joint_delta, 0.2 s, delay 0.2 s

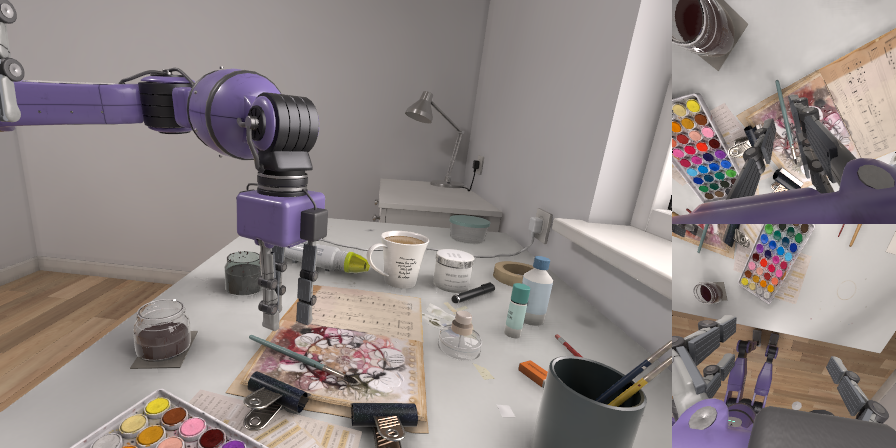R joints 151 75 -85 104 -62 99 -117, 547 -126 315, 0 0 -100, 0 -100 0, 128. L joints 120 62 -80 78 -85 85 -160, 713 162 76, 0 0 -100, 39 92 0, 27. Torso joints 269. Camera 834 -282 324, -11 96 -26, 99 13 5

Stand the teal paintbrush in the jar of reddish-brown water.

L463486494492479461498499
